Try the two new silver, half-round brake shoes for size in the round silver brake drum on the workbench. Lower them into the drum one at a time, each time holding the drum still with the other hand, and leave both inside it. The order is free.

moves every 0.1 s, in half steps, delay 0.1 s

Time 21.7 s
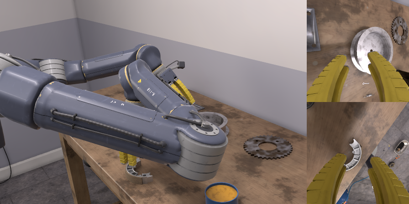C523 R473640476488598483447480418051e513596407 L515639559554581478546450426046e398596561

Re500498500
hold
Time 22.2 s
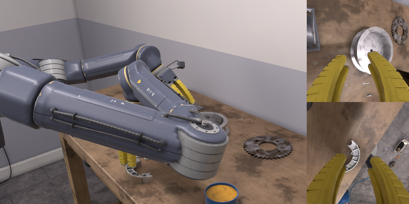C523 R473640475489598483446480419051e513595407 L515639559554581478546450426046e398596561

R497534501 L518526492
R496544500 L524534490
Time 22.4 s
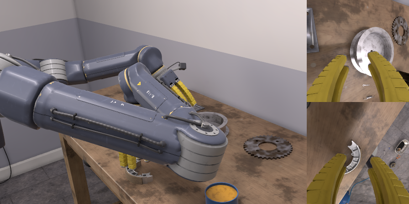C523 R473643475489598483445480419051e513596406 L517641559554581478546450426046e399596559

R496546500 L524536490
R497540498 L521532491
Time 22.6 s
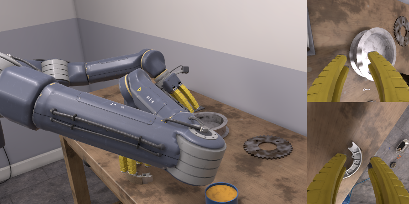C523 R473648475488598483445479419051e512598406 L519644558554581477545450427045e402595556

R498530499 L515524494
R497520498 L511514497
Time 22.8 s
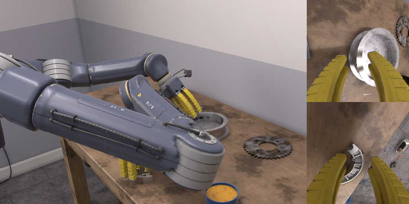C523 R472651475488598483445479419051e511600405 L521648557554581477545450427045e405594552

R498510499 L507506499
L502504501
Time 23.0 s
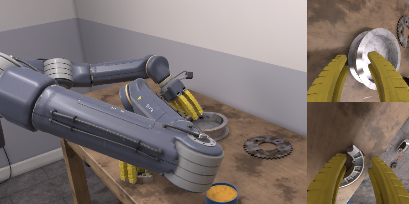C523 R472653475488598483445479419051e511601405 L522649557554581478545450426046e407593549

hold
R500500500500502500464 L500500500500500500460
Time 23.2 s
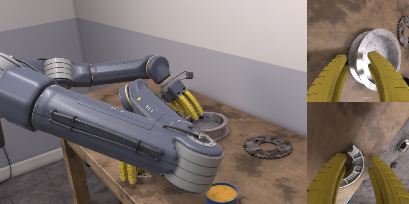C523 R472653475489598483445480419051e510601405 L522649557554581478546450426046e407593548

L500500500500500500460
L500500500500500500460
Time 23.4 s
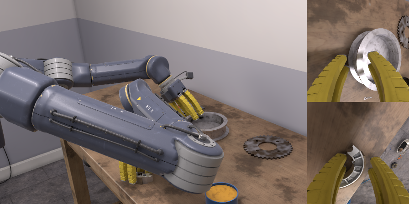C523 R472653475488598483444480420051e510601405 L522649557554581478546450427045e407593548

L500500500500500500460
L500500500500500500466
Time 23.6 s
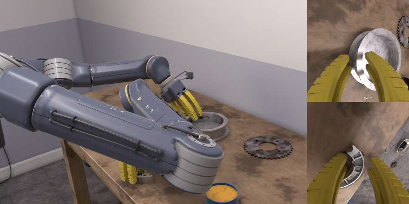C523 R472653475488598483444480420044e510601405 L522649557554581478546450426027e407593548

hold
hold
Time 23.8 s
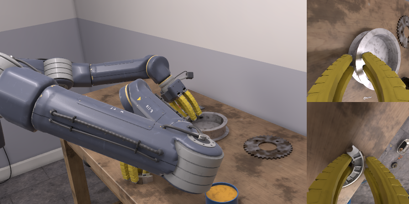C523 R472653475488598483444480420028e510601405 L522649556554581478545450426018e407593548

hold
hold
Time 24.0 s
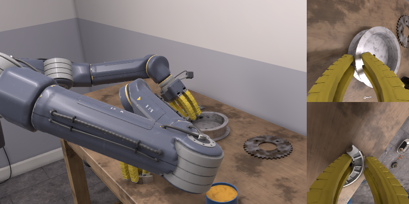C523 R472653475488598483444480420027e510601405 L522649556554581478545450426015e407593549

hold
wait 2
R502490501
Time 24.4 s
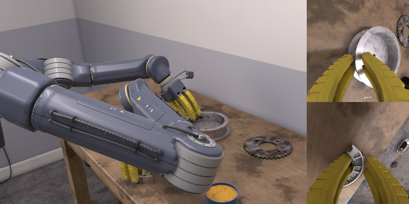C523 R472653475488598483444480420027e510601405 L522649556554581478544450425014e407593548

R505476503499498502500
R512458511500494500500
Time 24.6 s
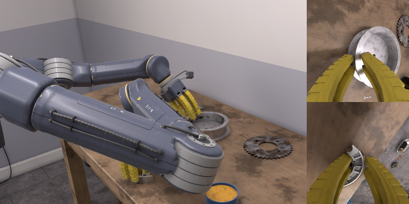C523 R472653475488598483444480420027e510601405 L522649556554581478544450425014e407593548

R524444523502490501500
R542438540503480499500
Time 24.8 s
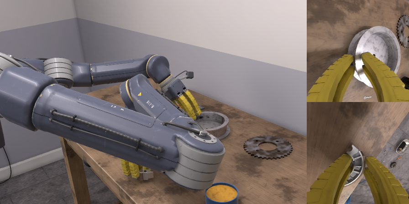C523 R473649476489598483446480419026e512599406 L522649556553582478545451425014e407592548

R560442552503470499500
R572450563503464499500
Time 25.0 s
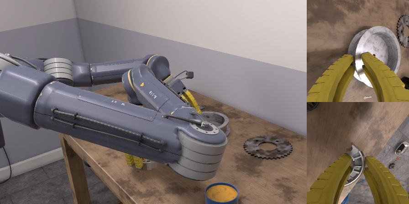C523 R477642479490598484451481415026e514595409 L522649556553582478545451425014e407592548

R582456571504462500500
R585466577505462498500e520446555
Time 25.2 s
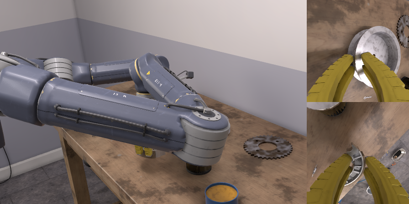C523 R484637486492598483462481409026e516590414 L522649556553582478545451425014e407592548

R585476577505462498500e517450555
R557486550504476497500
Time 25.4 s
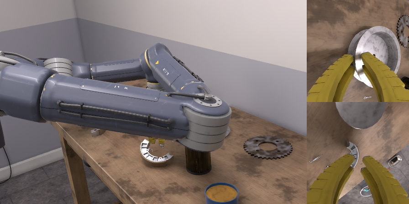C523 R493633494493598484475482405017e518585420 L522649556553582478545451425014e407592548

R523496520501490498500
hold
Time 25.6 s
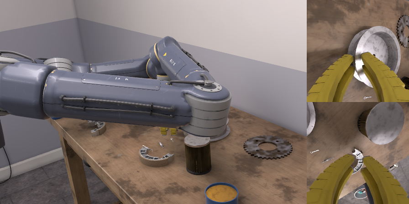C523 R500631500495599484485483403017e519581425 L522649556553582478545451425014e407592548

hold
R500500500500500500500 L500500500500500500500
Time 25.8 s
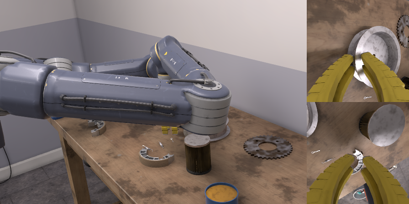C523 R500631500496599484486483402017e519581425 L522649556553582478545451425014e407592548

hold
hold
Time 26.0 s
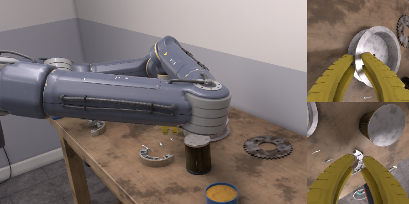C523 R500631500496599484486483402017e519581425 L522649556553582478544451425014e407592548

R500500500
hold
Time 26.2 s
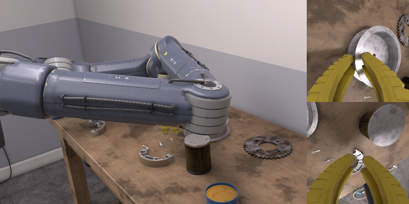C523 R500631500496599484486483402017e519581425 L522649556553582478544451425014e408592548

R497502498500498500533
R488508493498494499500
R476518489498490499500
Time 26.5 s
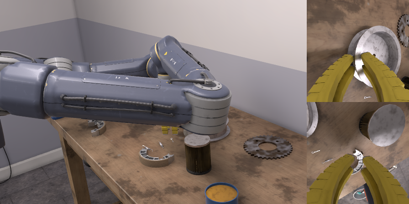C523 R500631500496599484486483402017e519581425 L522649556553582478544451425014e408592548

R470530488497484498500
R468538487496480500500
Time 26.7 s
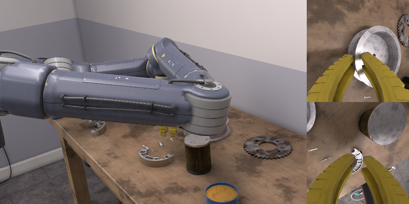C523 R498633499497598483489483402025e519581425 L522649556553582478544451425014e408592548

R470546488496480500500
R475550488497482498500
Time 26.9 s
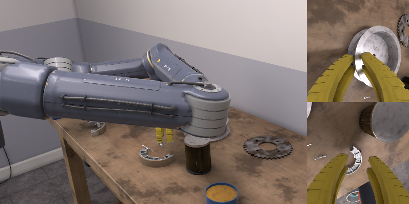C523 R495637497499598481496481402051e519583426 L522649556553582478544451425014e408592548

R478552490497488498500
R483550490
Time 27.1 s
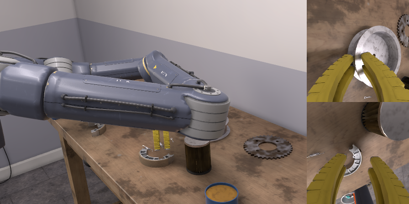C523 R492642496501598480503480402051e518585426 L522649556553582478544451425014e408592548

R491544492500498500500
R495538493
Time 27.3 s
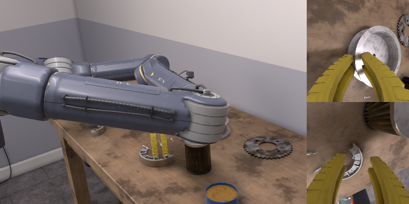C523 R490647495501598479505479402051e518588426 L522649556553582478544451425014e408592548

R498526495
R499516497
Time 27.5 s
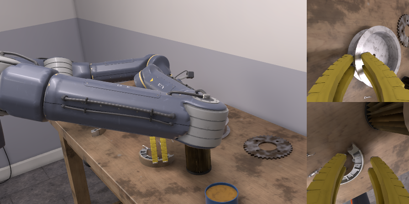C523 R490651495501598479505479402051e517590426 L522649556553582478544451425014e408592548

R501506498
hold
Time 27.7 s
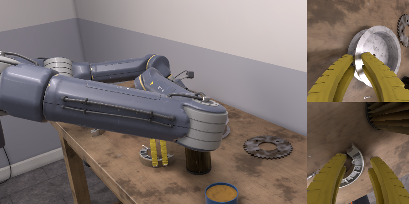C523 R490653494501598479505479402051e517591425 L522649556553582478544451425014e408592548

hold
R500500500500500500464
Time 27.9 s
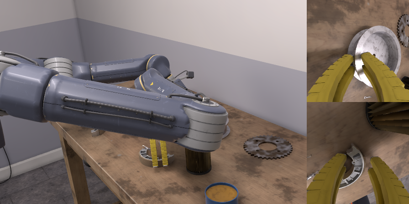C523 R490653494501598479505479402051e517591425 L522649556553582478544451425014e408592548

hold
hold
hold
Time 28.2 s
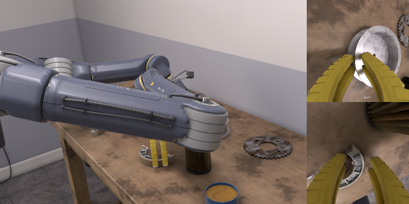C523 R490653494501598479505479402051e517591425 L522649556553582478544451425014e408592548

hold
hold
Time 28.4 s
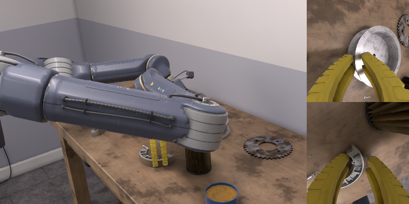C523 R490653494501598479505479402033e517591425 L522649556553582478544451425014e408592548

hold
hold
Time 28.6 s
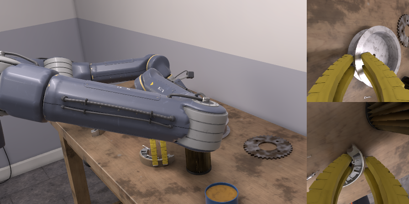C523 R490653494501598479505479402027e517591425 L522649556553582478544451425014e408592548

hold
hold
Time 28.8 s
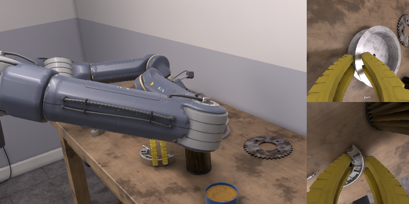C523 R490653494501598479505479402027e517591425 L522649556553582478544451425014e408592548

R500490500
R501476503
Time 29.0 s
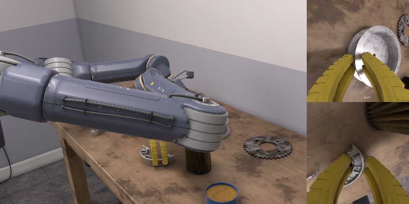C523 R490653494501598479505479402027e517591425 L522649556553582478544451425014e408592548

R510454510500498500500
R522440517502494501500
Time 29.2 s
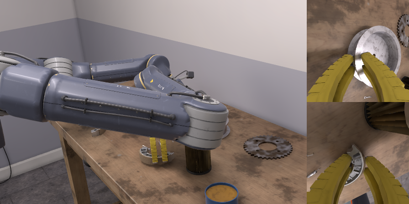C523 R490650494501598479505479402027e517590425 L522649556553582478544451425014e408592548

R541432532502490501500
R559434547502486501500
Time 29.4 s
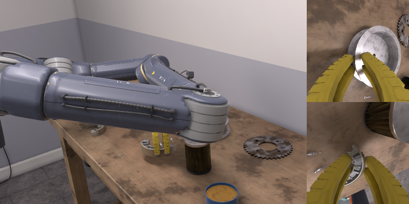C523 R493644496502598480508480402027e518586426 L522649556553582478544451425014e408592548

R573442562502482501500
R585452568502480501500
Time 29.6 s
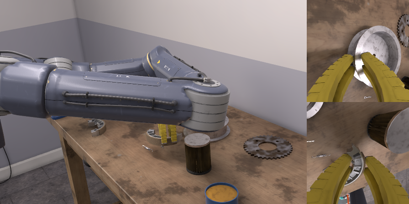C523 R499637502502598480513480403027e519581429 L522649556553582478544451425014e408592548

R591466574503478499500
R595476576504478500500
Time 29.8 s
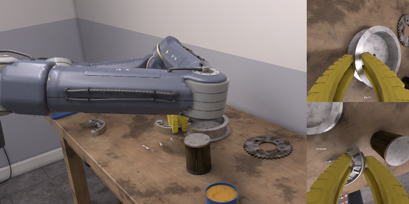C523 R508632509503598481521481404027e520577434 L522649556553582478544451425014e408592548

R595488576505478498500
R595496576504476497500
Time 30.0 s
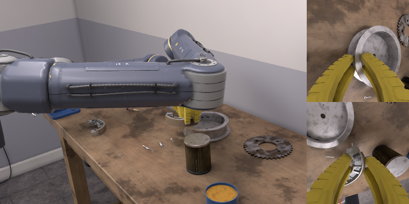C523 R518630517503598482528482406027e520574440 L522649556553582478544452425014e408592548

R584506570504478497500
R572514559504480497500
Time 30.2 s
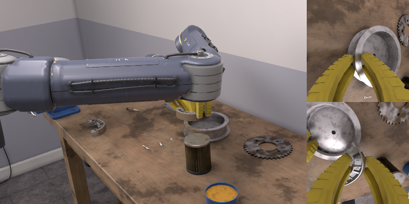C523 R528630525505598483536483408026e519571446 L522649556553582478544452425014e408592548

R554520542504484497500
R535524527502488497500
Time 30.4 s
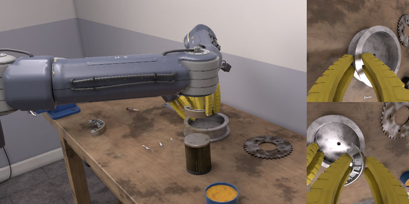C523 R535631530506599485542484411026e518571453 L522649556553582478544452425014e407592548

R516518513
R504510505501498498500
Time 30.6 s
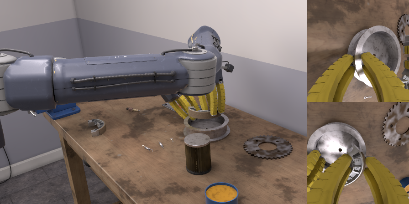C523 R538634533507599485545484412026e517571456 L522649556553582478544451425014e407592548

hold
hold
